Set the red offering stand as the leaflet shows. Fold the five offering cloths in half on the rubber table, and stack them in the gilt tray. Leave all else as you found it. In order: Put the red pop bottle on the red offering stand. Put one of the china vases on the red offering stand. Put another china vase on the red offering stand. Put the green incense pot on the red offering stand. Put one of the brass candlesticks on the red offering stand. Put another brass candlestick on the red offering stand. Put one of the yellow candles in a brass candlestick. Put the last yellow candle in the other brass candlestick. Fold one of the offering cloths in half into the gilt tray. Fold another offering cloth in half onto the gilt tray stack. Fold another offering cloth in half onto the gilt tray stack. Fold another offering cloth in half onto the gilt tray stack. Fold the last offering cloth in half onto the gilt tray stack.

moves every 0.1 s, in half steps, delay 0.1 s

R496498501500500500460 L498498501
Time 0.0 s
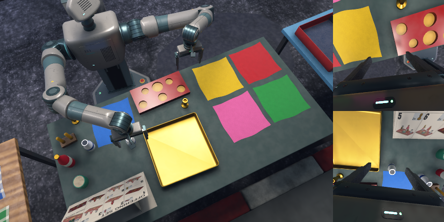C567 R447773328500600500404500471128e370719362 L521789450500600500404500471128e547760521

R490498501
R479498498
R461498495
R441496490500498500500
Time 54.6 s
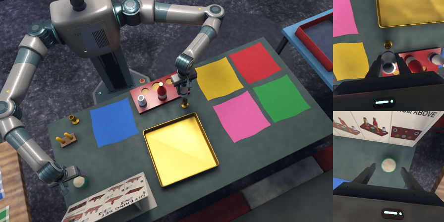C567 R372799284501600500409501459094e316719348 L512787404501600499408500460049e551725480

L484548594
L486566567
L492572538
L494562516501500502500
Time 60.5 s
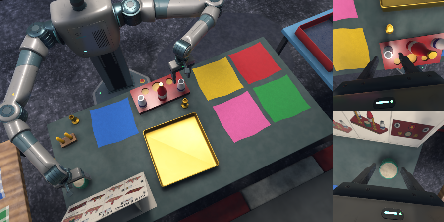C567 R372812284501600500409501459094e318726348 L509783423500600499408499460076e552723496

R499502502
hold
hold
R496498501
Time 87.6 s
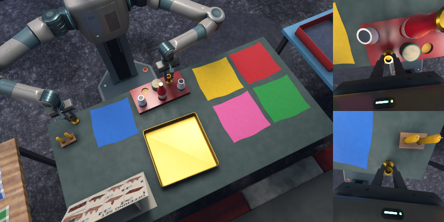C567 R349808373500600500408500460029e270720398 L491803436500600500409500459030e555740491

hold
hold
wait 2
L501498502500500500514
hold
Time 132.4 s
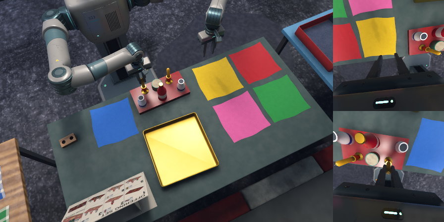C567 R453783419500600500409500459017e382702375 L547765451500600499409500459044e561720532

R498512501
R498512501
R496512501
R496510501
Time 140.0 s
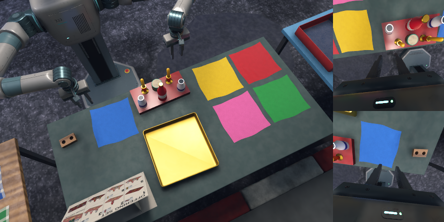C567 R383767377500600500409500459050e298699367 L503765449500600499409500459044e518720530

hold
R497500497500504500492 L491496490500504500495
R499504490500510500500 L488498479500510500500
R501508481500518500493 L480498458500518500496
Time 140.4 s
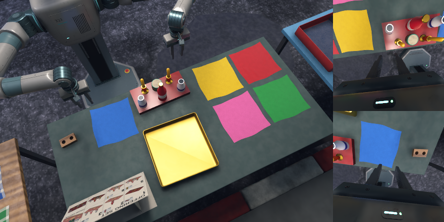C567 R383767377500600500408500460043e298699367 L503765449500600499408500460040e518720530

R503514474500524500500 L475498441500524500500
R505516465500532500500 L465498421500532500500
R505520459500538500500 L459498408499538498500
R504520457499542498500 L455498401499542498500
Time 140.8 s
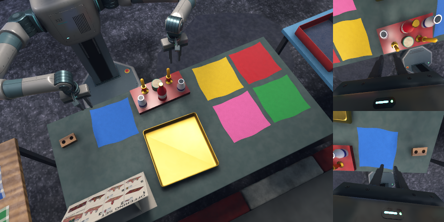C567 R384769374500600500405500470036e299700367 L500765441500600499405500470036e518721520

R504522457499542498500 L454498399499542498500e486498387
R506522455499542498500e506508498 L454498399500542500500e481480393
R506522455500542500500e514512498 L455496401500542500500e478476394
R506522457498542501500 L457496400499542498500e471484394
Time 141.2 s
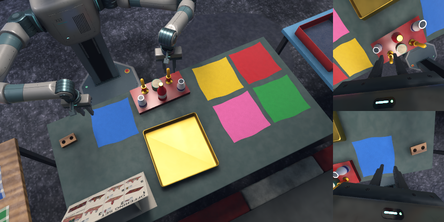C567 R385773365500600500400500497036e300702366 L492765422500600500400500497036e516720500

R506520457498542501500 L454496399498542499500e467494393
R506522457498542501500 L454498399498542499500e463500394
R506520455499542498500 L452498399498542501500e458498398
R506522455499542498500 L449504402500542500500e452498399
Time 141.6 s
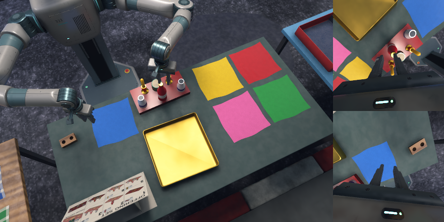C567 R387777357500600500403499523036e302704366 L485765404500600500403500523036e511718482

R506526455499542498500 L446508405499542498500
R506524457500542500500 L440510409499542498500
R505524461498542501500 L434514415498542499500
R505530465498542501500 L428524423498542501500
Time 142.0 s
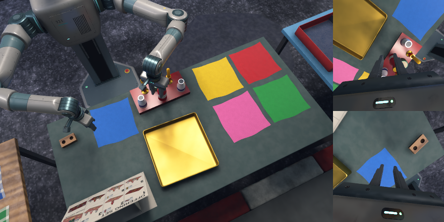C567 R388782349500600501412500547036e304708366 L475766387500600501412500547036e503717465

R505536467498542499500 L421530429498542501500
R504538470499542498500 L418534434498542499500
R505542474499542498500e522520498 L417536437499542498500e440512428
R502544479500542500500e518524499 L416540441499542498500
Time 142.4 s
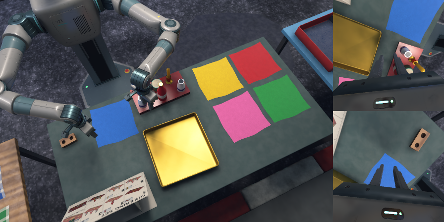C567 R389788343500600500427500568036e307711366 L463771374500600500427500568036e493720452

R501546483498542501500e518526499 L419544442500542500500
R501550489498542501500e516532499 L425558449498542501500
R502548493498542501500e513532501 L432570453498542501500
R501548498499540498500e512532499 L448584465498540501500
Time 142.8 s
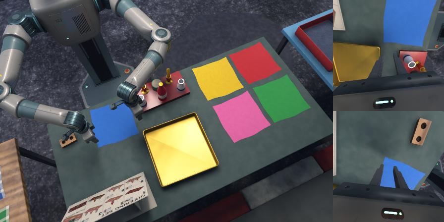C567 R390797339500600500446500584036e309715365 L448779363500600501446500584036e482722441

R500550500499534498500e510532499 L464594475500534500500
R498550501500522500500e511528501 L480602487500522500500
R499550502500510500500e513532501 L488604495e481544491
R501544502 L498596499e486566502
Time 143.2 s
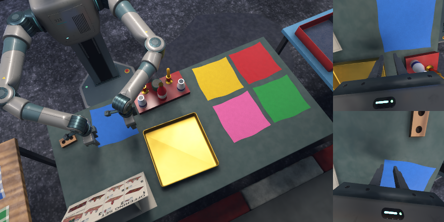C567 R390804338500600500464500593036e311720365 L441793358500600501464499593036e475730435

R501536504 L498582501e487562504
R501528504 L499564502e486560502
R501518502 L501544502
R499510502 L501522502
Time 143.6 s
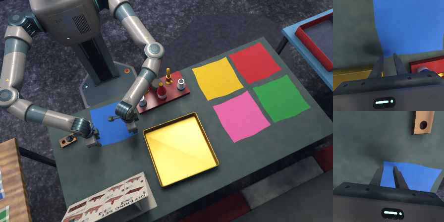C567 R390813339500600500467500594036e311724366 L440811357500600501466499594036e473740436

R499504502
hold
hold
hold
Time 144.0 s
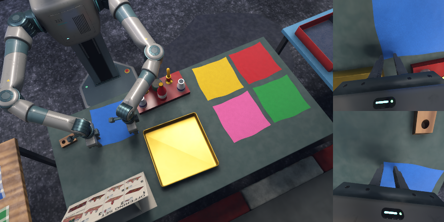C567 R390814338500600500466500594036e311725366 L441814357500600501466500594036e473742436

hold
L501498504
R501496504
L501498504
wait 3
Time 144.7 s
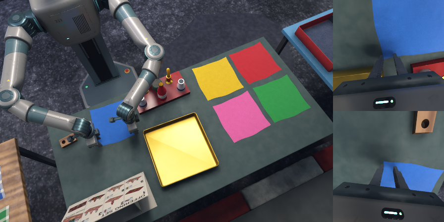C567 R390814339500600500466500594036e312725366 L441814357500600500466500594036e473742436

R499504502 L497504503
R496514501 L494512502
R494518502 L492518502
R496516501 L496514501
R499510502 L499510502
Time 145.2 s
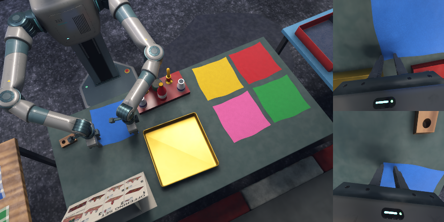C567 R390817339500600500466500594036e312726366 L440817357500600501466499594036e472743436

R499508504 L501506502
R499506504 L501506502
R499506502 L501506502
R498506501 L499506502
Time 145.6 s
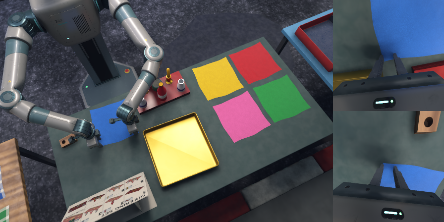C567 R390818339500600500466500594036e312727366 L440818357500600500466500594036e472744436

L499508502
hold
L499506502500500500500
hold
hold
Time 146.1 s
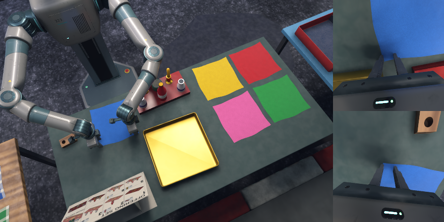C567 R390818339500600500466500594036e312727366 L440818357500600500466500594036e472745436

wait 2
R499506502500500500493 L499506504500500500493
R499504504
R498504507500500500493 L498504507
R495504510 L497504511500500500504
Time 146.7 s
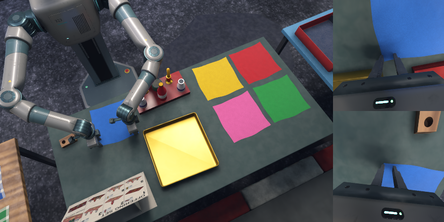C567 R390818339500600500466500594026e312727366 L440818357500600500466500594036e472745436

R493504512500500500493 L494504514
R494504516 L493506519
R494504516500500500493 L493504519500500500504
R494504516 L494504516500500500504
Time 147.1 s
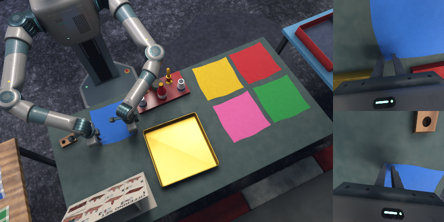C567 R389818340500600500466500594012e311727366 L439818359501600499466501594029e473745437

R494504514500500500496 L494506516500500500504
R494506514 L496506514502500501504
R495504510500500500497 L495506512502500501504
L496506509502500499504
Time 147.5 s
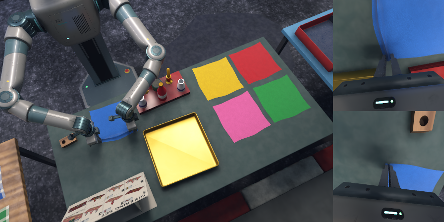C567 R389818342501600499466501594002e309727365 L439818361500600500466500594014e475745438

L498506507500500500504
R497506505 L499506504500500500504
L499506504500500500504
R497506505502500501504 L499504504500500500504
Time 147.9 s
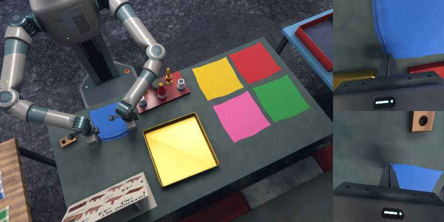C567 R388818342501600499466501594002e309727365 L439818361500600500466501594006e475745438

L499504504500500500504
hold
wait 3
R497498505500502500500 L499496504500502500500
R496488507498502499500 L499488504499502498500
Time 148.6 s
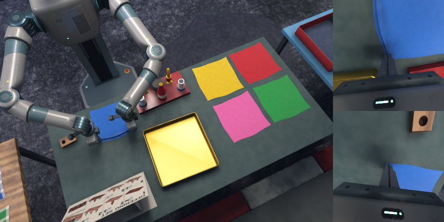C567 R388818342501600500466501594002e309727365 L438818361500600499466501594002e475745439

R496476509493502498500 L498476507495502497500
R495464510489500497500 L497464511488500495500
R494458516484500496500 L495456518484500494500
R492456523484500494500 L494456523484500494500
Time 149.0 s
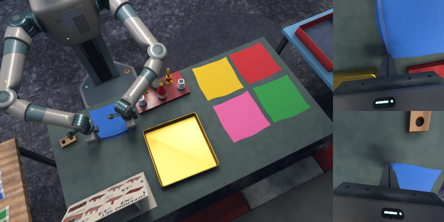C567 R388816343502600496467504594002e307724365 L438816362502600497467504594002e477744440

R490458530482500495500 L489458528484500494500
R487460535484500494500 L489460534484500494500
R486464539484500494500 L484464540484500494500
R484466544483500492500 L486466546484500494500
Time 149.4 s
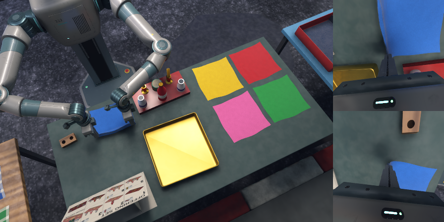C567 R387808348505599486467515593002e301719365 L437808366506599486467515593002e483742445

R483470551481500493500 L483472551484500494500
R480474554482500495500 L482476553482500495500
R481482557484500494500e488486501 L481482557484500494500
R479486558484500494500 L481486557484502494500
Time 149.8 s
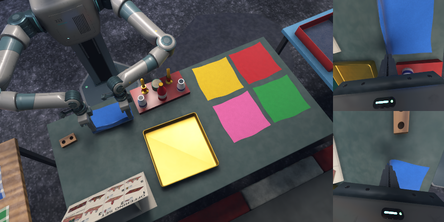C567 R384803356509596475468527591002e296715365 L434803374509596475468526591002e489741450

R480492560484500494500 L482492559484500494500
R479496558484500494500 L481496556484500494500
R486498539 L486498539
R493498521 L492498521
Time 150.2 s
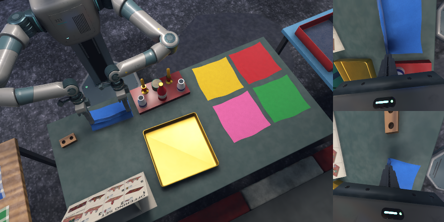C567 R380801366513593465469537588002e294714365 L431801384512593465469537588002e493742455

hold
L499500502500500500500
hold
hold
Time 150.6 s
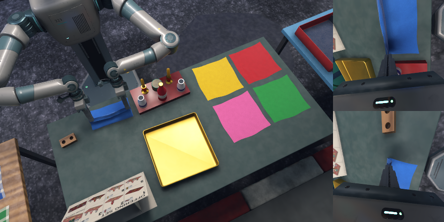C567 R380802368513592464470539587002e294715365 L430801386513592464469539587002e493743456

hold
hold
R496500507496500499500 L498500507498500499500e502498501
R494500514493500498500 L494500516495500497500e503500503
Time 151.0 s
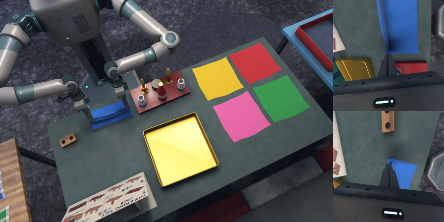C567 R380801368513592463470539587002e294715365 L430801387513592463469539587002e493743456

R489504526489500497500 L489502528491500496500e504508507
R487508533486500496500 L486506537486500496500e503518512
R484514538484500496500 L485514542484500494500
R486520537484500496500 L484518540484500494500
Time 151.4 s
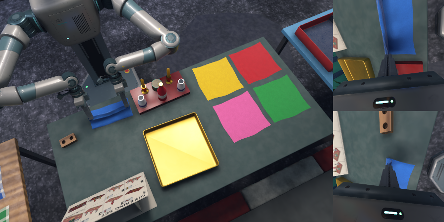C567 R378802372515589457470545584002e295717365 L428802391515589458470545584002e494744457

R485526535484500496500 L486524537484500494500
R487530533484500494500 L485530535486500494500
R488534531486500496500 L488534531486500494500
R491534526488500495500e519542501 L489536528488500495500
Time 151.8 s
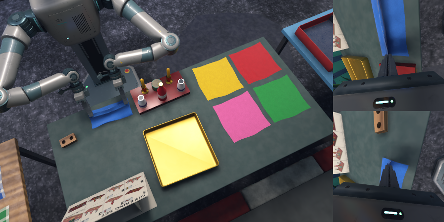C567 R376807378518584449472554579002e298723365 L426807397518584449472554580002e494750459

R493530519e515532502 L491532519
R495524512496500499500e508520500 L494524514
L496514507
R497506503 L499506504
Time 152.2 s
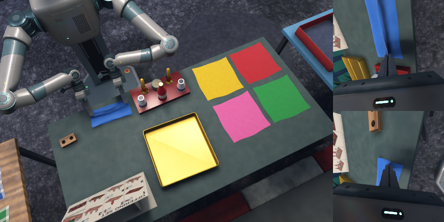C567 R375812381519582446472558577002e301729365 L425812400519582446473557577002e493756461

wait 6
R498498501
hold
hold
hold
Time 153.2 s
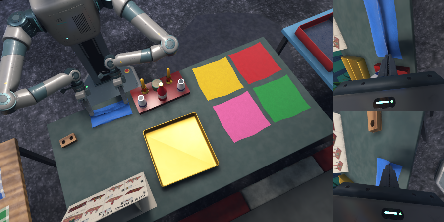C567 R374813381519582446472558577002e301730365 L425813401519582446473557577002e493757462

R498498501500500500534 L499498502500500500534
hold
hold
hold
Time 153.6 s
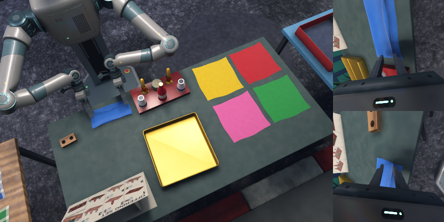C567 R374813381519582446472558577036e301730365 L425813401519582446473557577036e493757462

R499496504 L499494502
R498490509 L498488507
R496480514 L495480512
R493472519 L493474519
R492466523 L490468524
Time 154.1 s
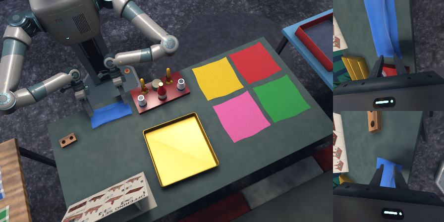C567 R374812381519582446472558577036e301729365 L425812401519582446473557577036e493756461

R493464525 L491464526
R492466523 L490466524
R493472519 L493472519
R494480514 L496480514
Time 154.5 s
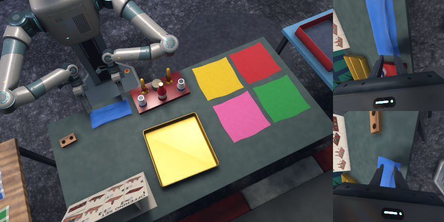C567 R373807385519582446472558577036e302727365 L423807405519582446473557577036e493754460

hold
hold
L499498502
hold
hold
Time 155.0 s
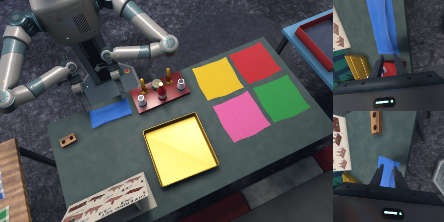C567 R372804387519582446472558577036e303726365 L423804407519582446473557577036e492753459

hold
L498498501
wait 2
R501498496502500501493 L499500496502498501493
R503500489507500502500 L501500489507498502500
R506500477516498506500 L504500478514498504500
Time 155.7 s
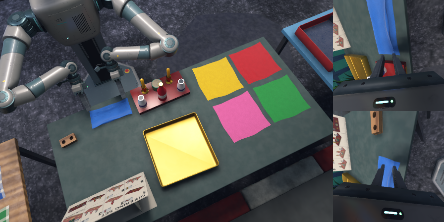C567 R372804387519582446472557577029e303725365 L423804406519583447472556578029e492753459

R507502467523498508500e458462500 L509500466521498508500
R510500455530498510500 L512502457528498511500
R513502451533498513500 L515502450533498513500
R514500446537498512500 L514502448535498515500
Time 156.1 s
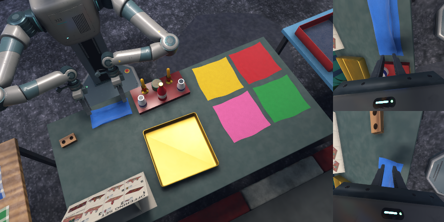C567 R373804381515589456469546583029e297720365 L424804401516588456469547583029e493750458

R515502446537498512500 L514502446538498516500
R516508447539498512500 L514508448537498514500
R515516452537498512500 L513516452535498515500
R512526461534498511500 L510526462531498514500
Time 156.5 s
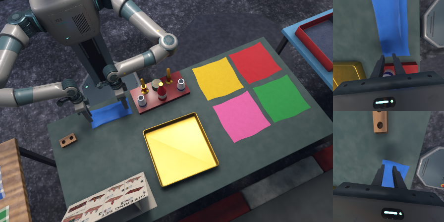C567 R376805372508597477465524591029e292715366 L427805392509597478465524591029e491745454

R509532474530498510500 L509532472526498511500
R504530486521498508500 L506530486521498508500
R504522493514498504500 L502522493514498506500
R501512498507500502500 L502512499
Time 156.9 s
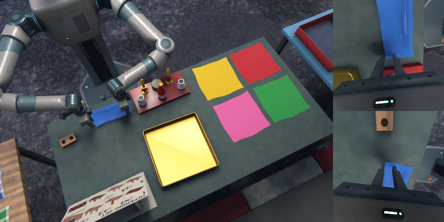C567 R378811366501600498463502593029e295719365 L428811386501600497463503593029e487746449

hold
hold
hold
R499498502
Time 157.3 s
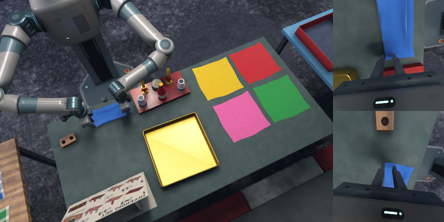C567 R378812365500600500463500593029e296720365 L428812385500600499463501593029e486747449

R497506505 L497508505
R498516507 L496516509
R497524505 L496524509
R499526504 L497524505
R499520502 L499520502
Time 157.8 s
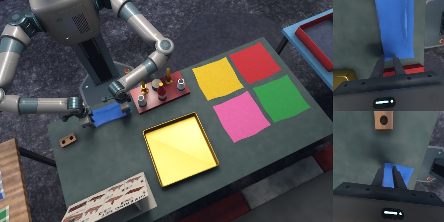C567 R378815366500600500463500593029e296722365 L428815386500600499463501593029e486748450

R501514502 L499514502
R501506502 L501508502
R501504502 L501506502
R499504502 L501504502
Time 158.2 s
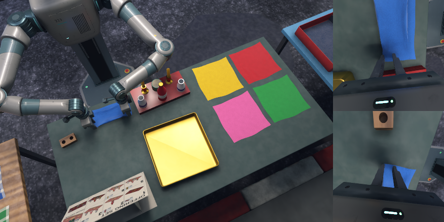C567 R378818366500600500463500593029e297724365 L428818386500600499463501593029e485750450

R499506502500500500497 L499504502502500499497
R499508502 L499506502502500499509
hold
L500504500
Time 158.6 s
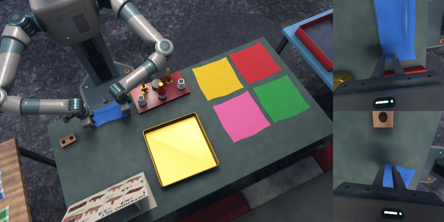C567 R378818366501600500463500593026e297724365 L428818387500600500463500593027e485750450

R500506500
hold
hold
R499504502500500500493 L501504502498500501493
L499504502
